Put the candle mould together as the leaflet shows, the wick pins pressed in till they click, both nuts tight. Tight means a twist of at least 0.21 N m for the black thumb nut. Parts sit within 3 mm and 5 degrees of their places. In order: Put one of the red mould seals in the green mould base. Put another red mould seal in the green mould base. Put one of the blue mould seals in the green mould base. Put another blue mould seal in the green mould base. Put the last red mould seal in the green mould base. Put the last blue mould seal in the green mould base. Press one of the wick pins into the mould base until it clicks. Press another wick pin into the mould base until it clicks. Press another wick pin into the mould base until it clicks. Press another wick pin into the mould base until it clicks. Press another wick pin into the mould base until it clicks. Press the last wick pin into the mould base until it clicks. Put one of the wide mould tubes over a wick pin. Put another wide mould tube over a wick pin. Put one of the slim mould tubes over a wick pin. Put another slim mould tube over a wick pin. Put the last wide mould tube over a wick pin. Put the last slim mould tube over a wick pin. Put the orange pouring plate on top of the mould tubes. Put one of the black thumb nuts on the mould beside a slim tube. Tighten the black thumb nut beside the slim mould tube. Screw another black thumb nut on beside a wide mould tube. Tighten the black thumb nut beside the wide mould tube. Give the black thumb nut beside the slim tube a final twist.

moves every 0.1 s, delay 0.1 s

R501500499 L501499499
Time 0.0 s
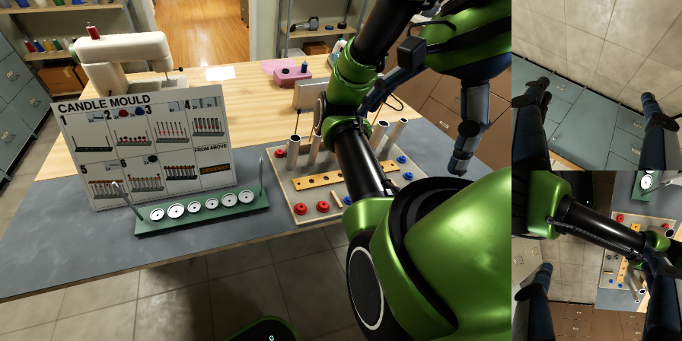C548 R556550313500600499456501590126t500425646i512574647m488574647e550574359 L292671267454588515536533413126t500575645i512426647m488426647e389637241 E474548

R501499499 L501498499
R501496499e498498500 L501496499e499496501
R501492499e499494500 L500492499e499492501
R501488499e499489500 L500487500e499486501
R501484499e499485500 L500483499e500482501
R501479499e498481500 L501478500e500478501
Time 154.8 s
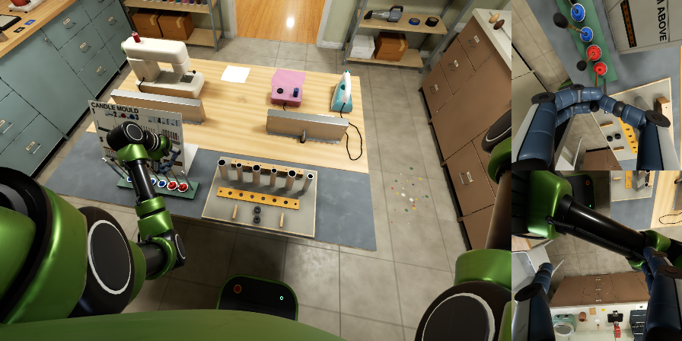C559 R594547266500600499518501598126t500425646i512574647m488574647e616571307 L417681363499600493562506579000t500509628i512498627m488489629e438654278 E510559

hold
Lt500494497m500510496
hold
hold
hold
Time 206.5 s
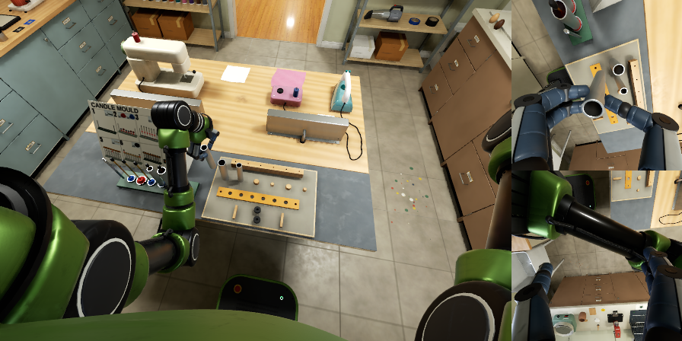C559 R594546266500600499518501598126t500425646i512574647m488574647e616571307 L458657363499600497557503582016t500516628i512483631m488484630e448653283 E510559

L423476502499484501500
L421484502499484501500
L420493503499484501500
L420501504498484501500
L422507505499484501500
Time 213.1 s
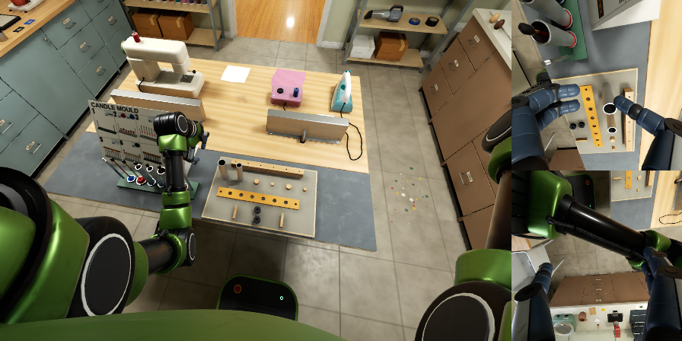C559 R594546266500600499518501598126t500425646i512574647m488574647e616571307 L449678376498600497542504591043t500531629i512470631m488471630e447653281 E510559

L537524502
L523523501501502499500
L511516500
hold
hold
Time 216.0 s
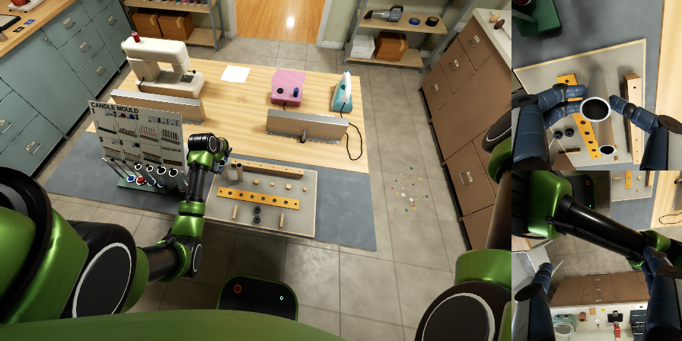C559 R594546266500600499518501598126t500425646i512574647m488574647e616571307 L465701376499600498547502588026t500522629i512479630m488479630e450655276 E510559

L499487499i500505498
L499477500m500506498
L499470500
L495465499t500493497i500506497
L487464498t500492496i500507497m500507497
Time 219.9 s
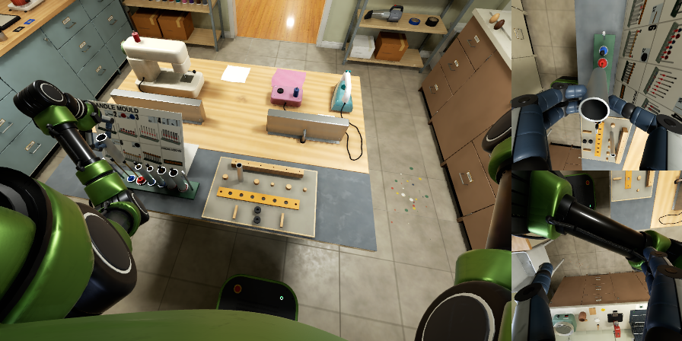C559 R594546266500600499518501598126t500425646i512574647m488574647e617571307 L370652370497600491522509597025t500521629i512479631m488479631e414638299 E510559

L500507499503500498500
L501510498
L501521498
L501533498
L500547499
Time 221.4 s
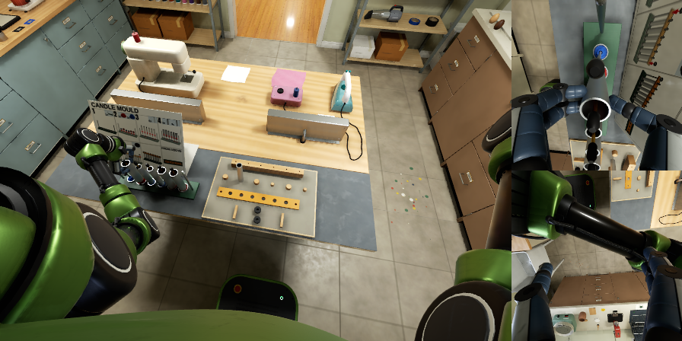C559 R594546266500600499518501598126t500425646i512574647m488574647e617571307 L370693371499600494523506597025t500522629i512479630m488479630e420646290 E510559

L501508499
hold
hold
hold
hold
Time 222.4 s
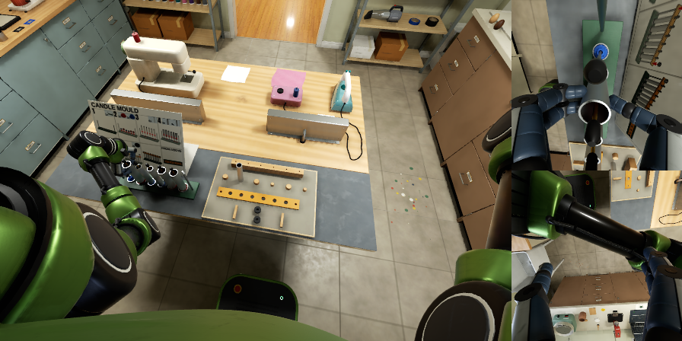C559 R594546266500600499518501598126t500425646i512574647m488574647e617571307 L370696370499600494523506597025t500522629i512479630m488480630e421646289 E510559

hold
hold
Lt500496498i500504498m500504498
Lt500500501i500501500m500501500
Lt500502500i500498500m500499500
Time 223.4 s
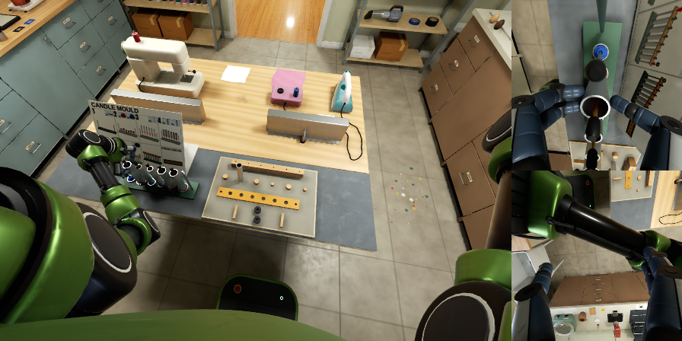C559 R594546266500600499518501598126t500425646i512574647m488574647e617571307 L370694370499600494523506597035t500527630i512475631m488475631e421646289 E510559

L500463499
L502462499t500496500i500504500m500504500
L508466499t500496498i500502499m500503499
L518471499500501500500t500497500i500503500m500503500
L532477500500502500500t500497498i500502499m500502499
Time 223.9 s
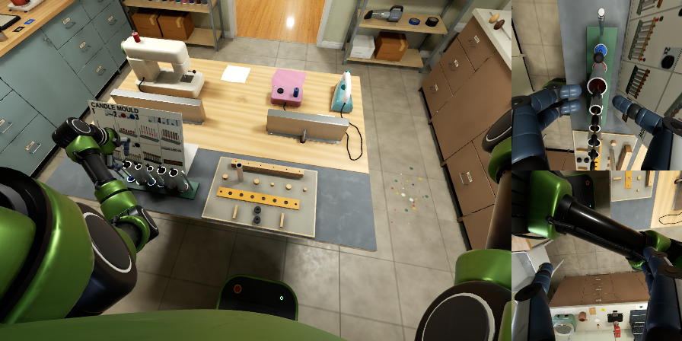C559 R594546266500600499518501598126t500425646i512574647m488574647e617571307 L371680370499600494523506597038t500528630i512473630m488473631e420645291 E510559

L545482500500504500500t500494498i500505499m500505499
L558486500500505499500t500498500i500501500m500501500
L568489501500506499500t500496499i500503499m500503499
L575493501501507499500t500503502i500499501m500499501
L577497501501508500500
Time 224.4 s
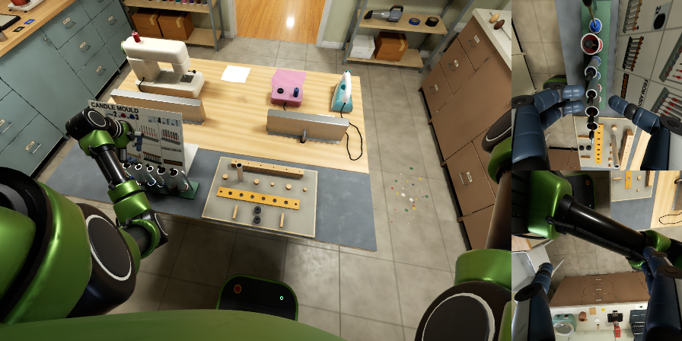C559 R594546266500600499518501598126t500425646i512574647m488574647e617571307 L390673371499600495528505596031t500524628i512476630m488476630e428648288 E510559

L578501501501509500500
L578504501501509499500
L578506501501510499500
L578506501501510499500
L578506500501510499500
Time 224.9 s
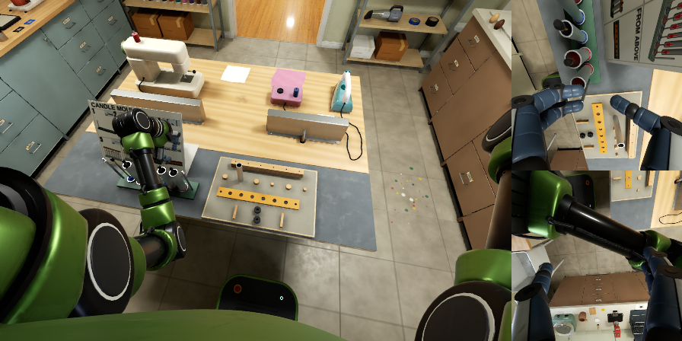C559 R594546266500600499518501598126t500425646i512574647m488574647e616571307 L423673372498600496540504592034t500526630i512476630m488475631e440653282 E510559

L578505500501510499500
L578506499501510498500
L577507500501509498500
L574512500500509498500
L568515500501508499500
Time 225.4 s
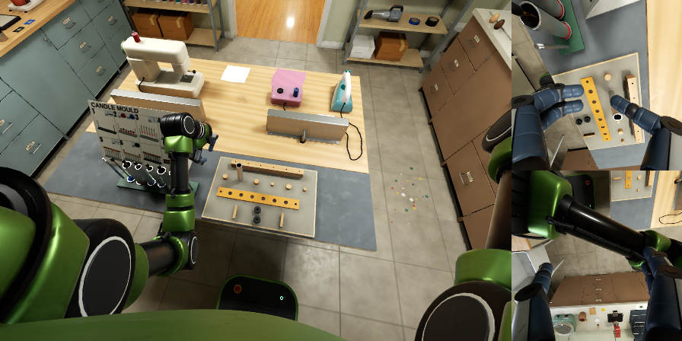C559 R594546266500600499518501598126t500425646i512574647m488574647e616571307 L457676373498600498553503585034t500526630i512476631m488475631e448654279 E510559

L558519501501507499500
L546522500501505499500
L532523500500504499500
L519521500
L509515500
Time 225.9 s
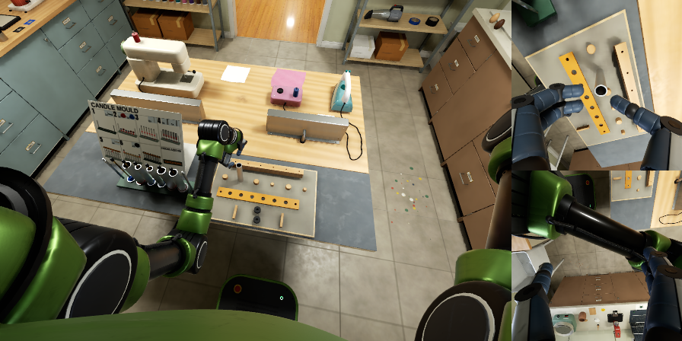C559 R594546266500600499518501598126t500425646i512574647m488574647e616571307 L481684373498600498561502579034t500526630i512476631m488475631e453654279 E510559

hold
hold
hold
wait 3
L498500500
hold
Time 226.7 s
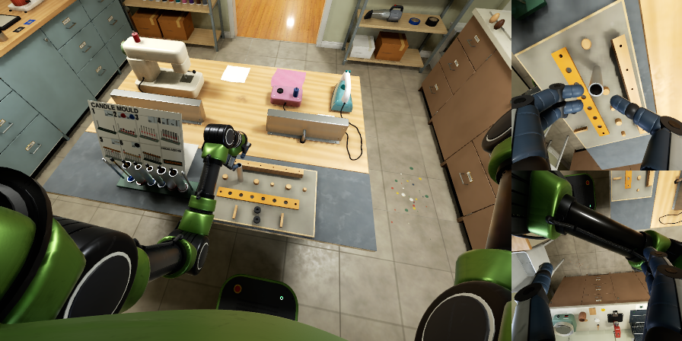C559 R594546266500600499518501598126t500425646i512574647m488574647e616571307 L483688373499600498562502579034t500526630i512476631m488475631e454654279 E510559

hold
hold
L500507498501501500500t500497500i500502500m500503500
L500516496t500497498m500502499
L500526496t500497500i500502500m500502500
L500529497t500497498i500502499m500502499
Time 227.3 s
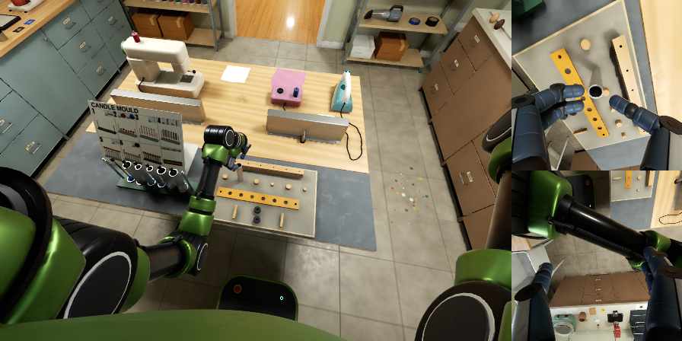C559 R594546266500600499518501598126t500425646i512574647m488574647e616571307 L483690373499600499562502578031t500524629i512477630m488477630e454654278 E510559

L500525499t500501500i500501500m500500501
L500518499t500497499i500503499m500502499
L499510499t500498501i500503500m500503500
L499505499t500496501i500504500m500505500
Lt500496501i500504501
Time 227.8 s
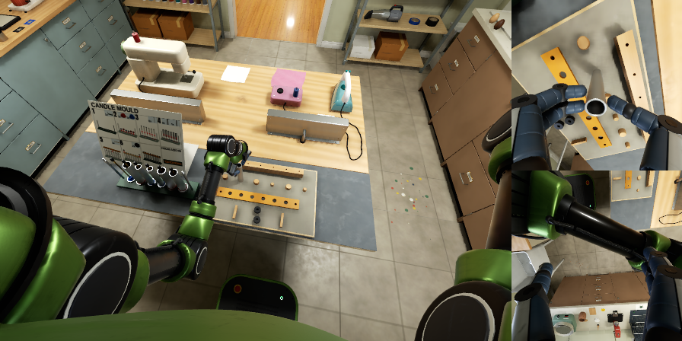C559 R594546266500600499518501598126t500425646i512574647m488574647e616571307 L483700373499600499562502578025t500521628i512480630m488479630e453655276 E510559

Lt500496501i500504501m500504501
Lt500495500i500504500m500505500
Lt500499500i500501500m500501500
Lt500496497i500503498m500503498
Lt500492495i500506497m500505497
L499495499t500490494i500507496m500507496
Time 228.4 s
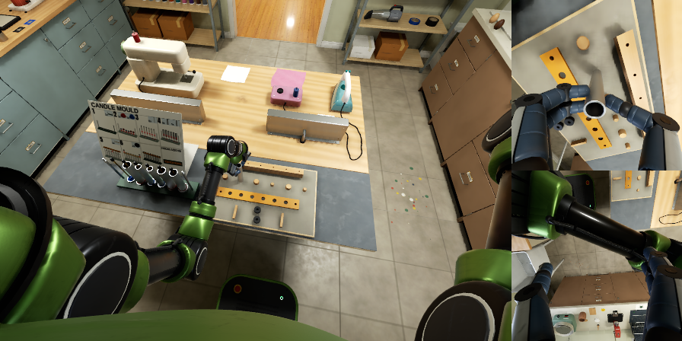C559 R594546266500600499518501598126t500425646i512574647m488574647e616571307 L483700373499600499562501578018t500518630i512483631m488483631e453655276 E510559

L499487499
L499477499i500508496m500508496
L499469499
L494466499
L485467499
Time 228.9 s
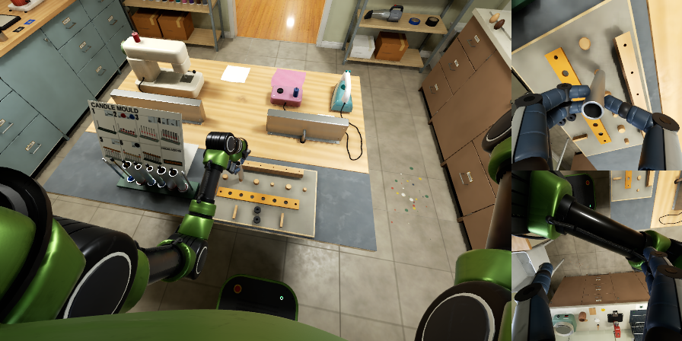C559 R594546266500600499518501598126t500425646i512574647m488574647e616571307 L483695373499600499562501578016t500516628i512483631m488483631e453654276 E510559

L472468500
L458468499500499500500
L445468499500498500500
L435468499499497500500
L428468500499496501500
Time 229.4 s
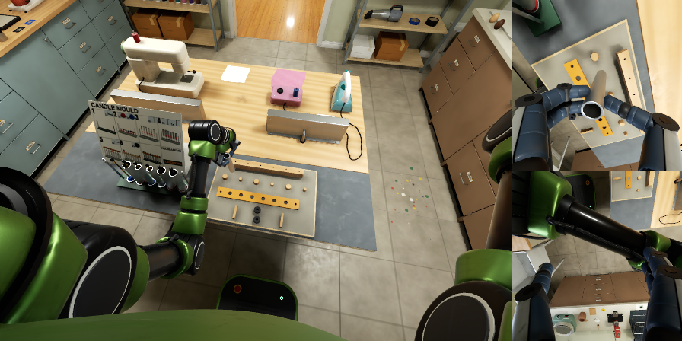C559 R594546266500600499518501598126t500425646i512574647m488574647e616571307 L471681373499600500561501579016t500516628i512483631m488483631e451654278 E510559

L425468500499495501500t500493497m500509495
L424469500499494501500
L423469500499494501500
L422470500499493501500
L422471499499493501500
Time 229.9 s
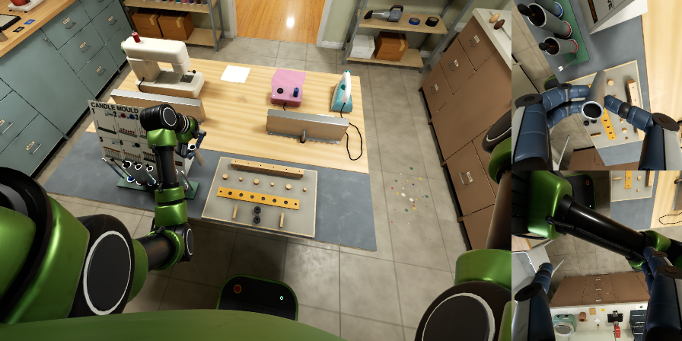C559 R594546266500600499518501598126t500425646i512574647m488574647e616571307 L443669373499600498556502583016t500516628i512484631m488483631e443652284 E510559

L422473499499493501500
L422474499499493501500
L422474499499492501500
L422474499499492501500
L422475499499492501500
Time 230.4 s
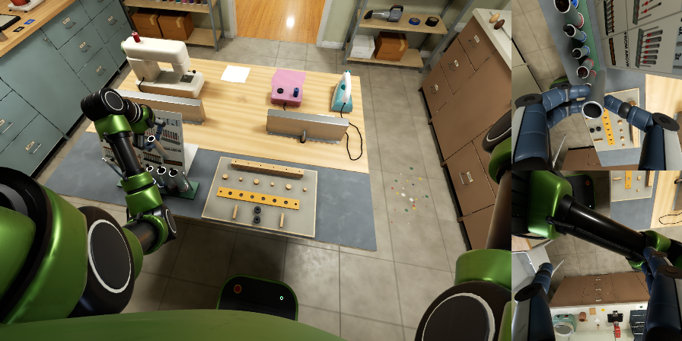C559 R594546266500600499518501598126t500425646i512574647m488574647e617571307 L407656373499600497546503589016t500516628i512484631m488483631e430647293 E510559

L422477499499492501500
L425481498499493501500
L431486498499493501500
L440493498499495501500t500494498
L449502498499495501500
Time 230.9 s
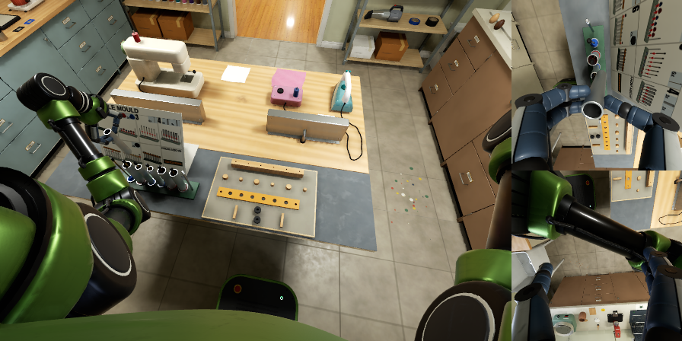C559 R594546266500600499518501598126t500425646i512574647m488574647e617571306 L375648373499600495536505593016t500516628i512484631m488483631e413637301 E510559

L460510498
L472516498500498501500
L484515498
L493509498
hold
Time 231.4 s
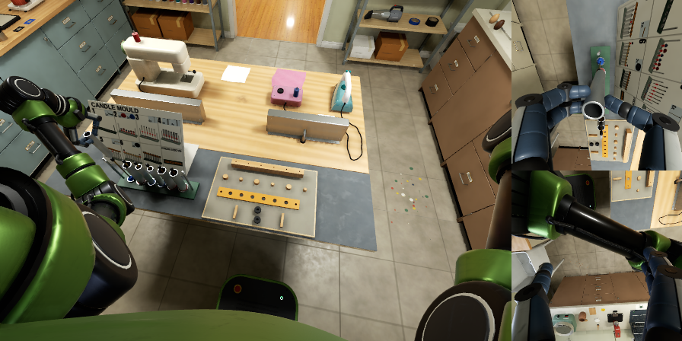C559 R594546266500600499518501598126t500425646i512574647m488574647e617571307 L358652373499600494532507595016t500516629i512484631m488483631e406632302 E510559

hold
hold
L501499499
hold
L502499499
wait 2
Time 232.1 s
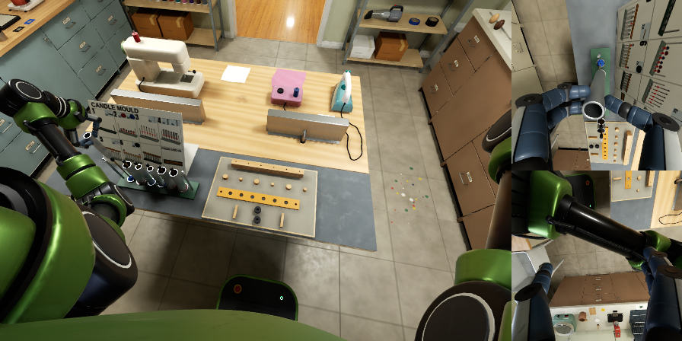C559 R594546266500600499518501598126t500425646i512574647m488574647e617571307 L357653373498600494532506595016t500517629i512484631m488483631e406632301 E510559

hold
L502504498499500500500
L503512497498500501500
L503525498
L502536498
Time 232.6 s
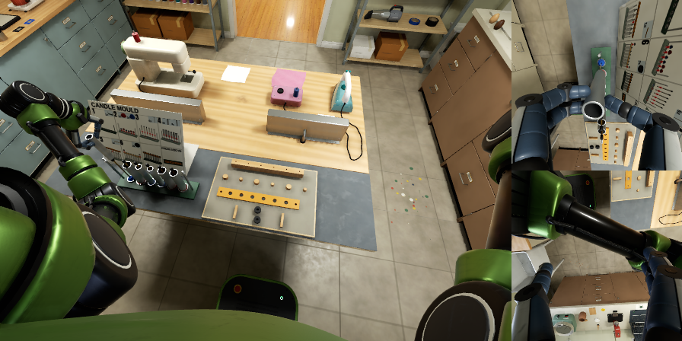C559 R594546266500600499518501598126t500425646i512574647m488574647e617571307 L358655373498600492532508594016t500517629i512484631m488483631e406633301 E510559

L501548499
L501555499
L501559498
L501558499
L501551498
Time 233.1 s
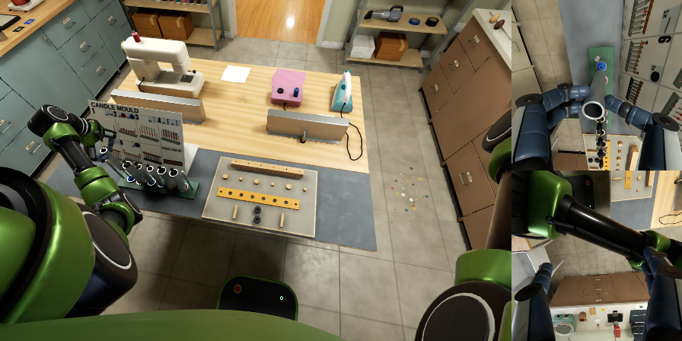C559 R594546266500600499518501598126t500425646i512574647m488574647e617571307 L358677373498600492532509594016t500517629i512484630m488483631e410637298 E510559

L500542499
L500531499
L501524499
L501517498500499500500
L501512498
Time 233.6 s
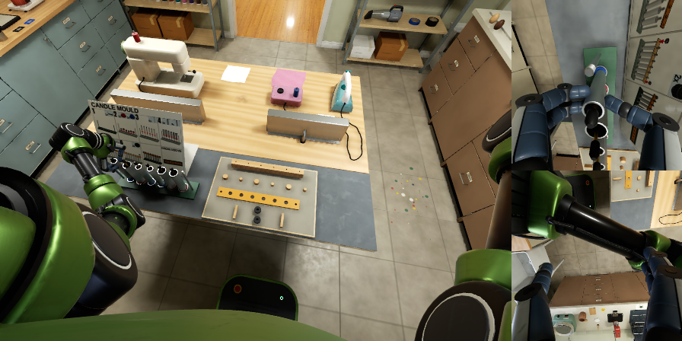C559 R594546266500600499518501598126t500425646i512574647m488574647e617571307 L358693373497600492532509594016t500517629i512484630m488483631e411639296 E510559

L501507498
hold
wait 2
L500499499t500497499i500504498m500505497
Lt500501500i500501500m500501500
Lt500502500i500498500m500498500
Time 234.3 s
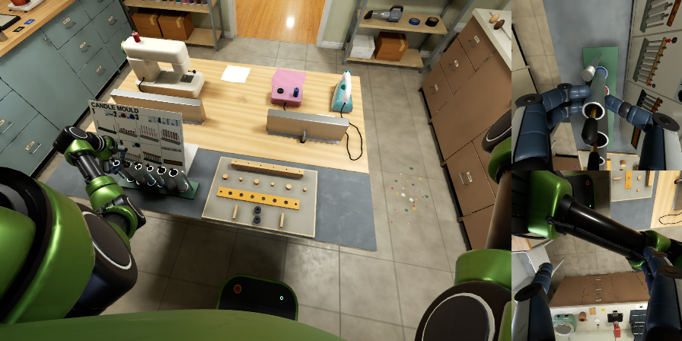C559 R594546266500600499518501598126t500425646i512574647m488574647e617571307 L358696373497600492531509595016t500517629i512484630m488483630e412639296 E510559

Lt500503500i500497500m500497500
L500494499t500503500i500495500m500495500
L500487499t500507500i500492500m500492500
L500475499i500494500m500494500
L501466499
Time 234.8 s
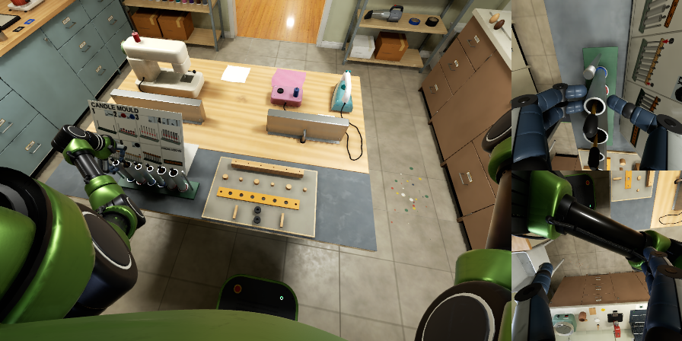C559 R594546266500600499518501598126t500425646i512574647m488574647e617571307 L358694373497600492531509595029t500523629i512478631m488477631e412639296 E510559

L501461498500501500500m500499500
L503461497500502500500t500503500i500497500m500498500
L510465492500505500500
L519471486500508500500
L532479478500513500500
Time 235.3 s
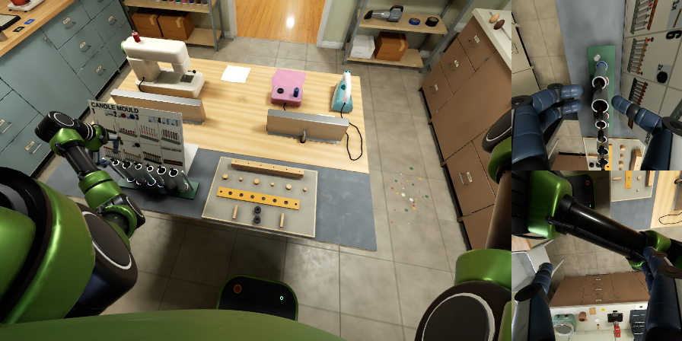C559 R594546266500600499518501598126t500425646i512574647m488574647e617571307 L360679372497600492534508594038t500528629i512473631m488473631e411639296 E510559

L543486470501517499500
L554495463501522499500
L561504459501526498500
L565514460501529498500
L566522462500530498500
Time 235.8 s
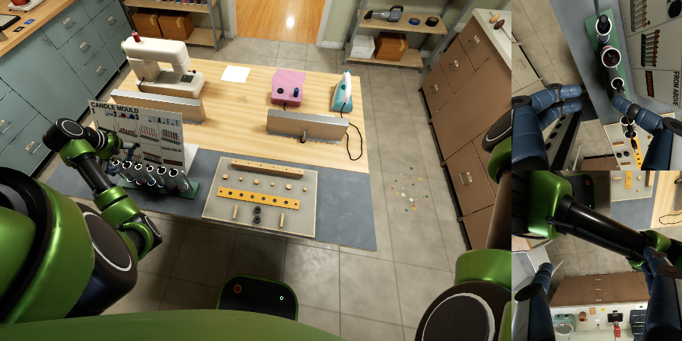C559 R594546266500600499518501598126t500425646i512574647m488574647e617571307 L380675358495600495560507580039t500528629i512473631m488473631e422648286 E510559

L565529465500530498500
L565534467500530498500
L566538470501529498500
L568539472501528498500
L570538476501527497500
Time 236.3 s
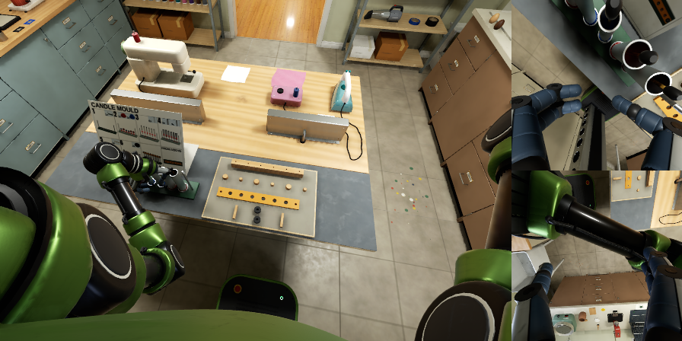C559 R594546266500600499518501598126t500425646i512574647m488574647e616571307 L408689345495600498588505547039t500528629i512473631m488473631e438655269 E510559

L571536478500526497500
L569535481500523498500
L565535483500520498500
L554536486500517498500
L542536489500513498500
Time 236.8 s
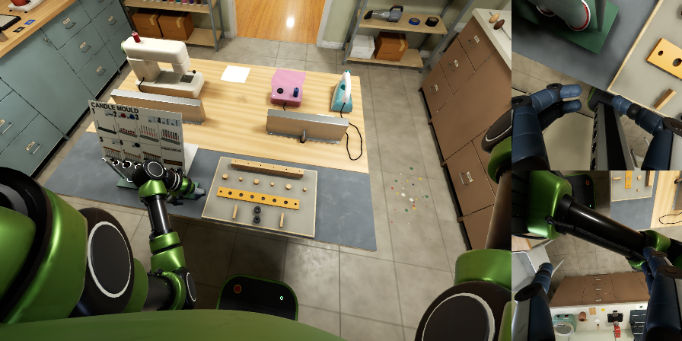C559 R594546266500600499518501598126t500425646i512574647m488574647e616571307 L437704337497600500599503514039t500528629i512473631m488473631e449657254 E510559

L527533492500508499500
L515528495501504499500
L507518497
L502509499
hold
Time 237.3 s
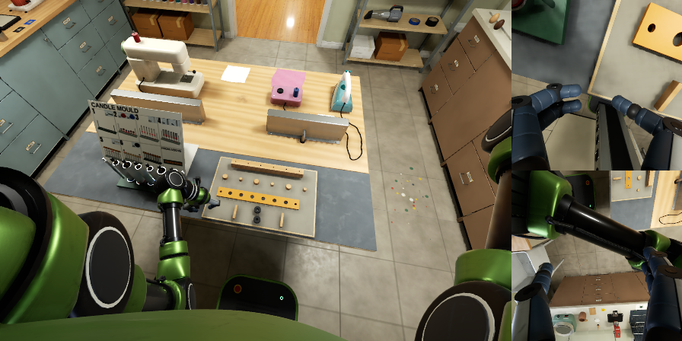C559 R594546267500600499518501598126t500425646i512574647m488574647e616571307 L447716334498600500600502504039t500528629i512473631m488473631e450657249 E510559

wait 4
L499500499
L498500499
hold
hold
hold
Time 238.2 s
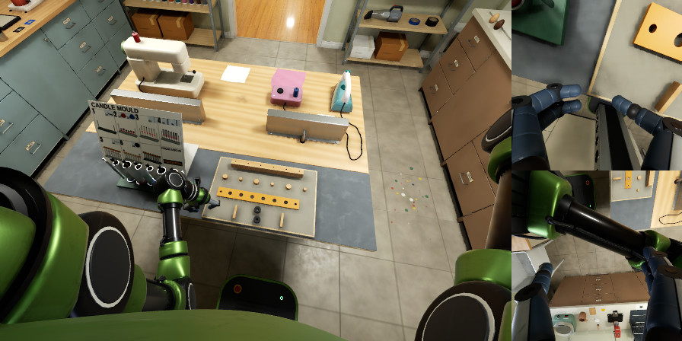C559 R594546266500600499518501598126t500425646i512574647m488574647e616571307 L447717334498600500600502504039t500528629i512473631m488473631e450657249 E510559

hold
B501494500
B504483500
B507470501
B509459501
B511450500
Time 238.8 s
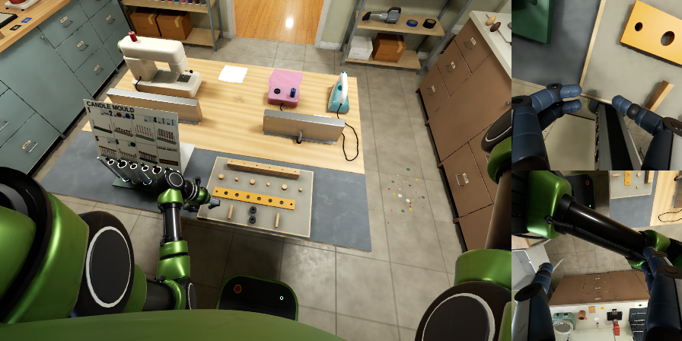C559 R594546267501600499518500598126t500425646i512574647m488574647e620571307 L448717334499600500600501504039t500528629i512473631m488473631e453657250 E510559

B513444500
B514441501
B513441501
B512443501
B511449501
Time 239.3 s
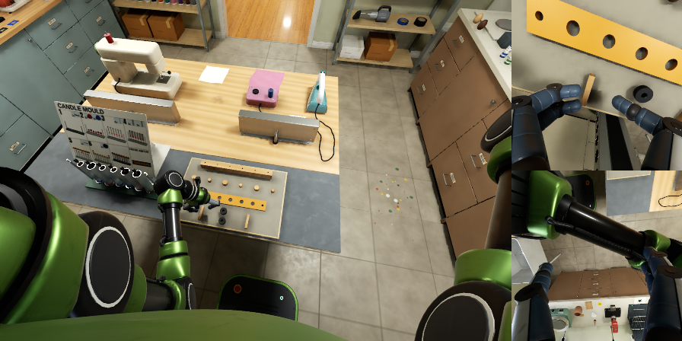C559 R594547267500600499518501598126t500425646i512574647m488574647e612571307 L446716334498600500600502504039t500528629i512473631m488473631e446657249 E510559

B510457501
B507467500
B505478500
hold
hold
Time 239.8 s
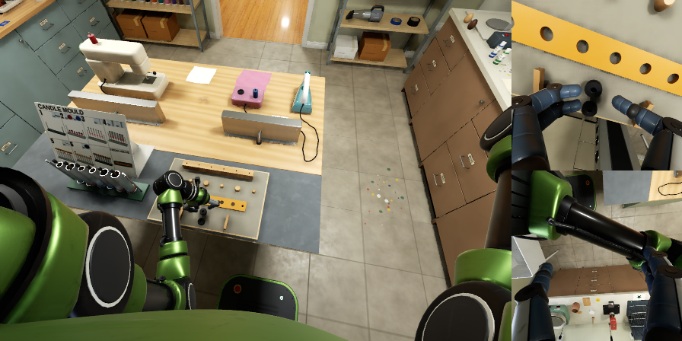C559 R593547267499600499518501598126t500425646i512574647m488574647e613571308 L445716334498600500600502504039t500528629i512473631m488473631e447657249 E510559

hold
hold
hold
hold
hold
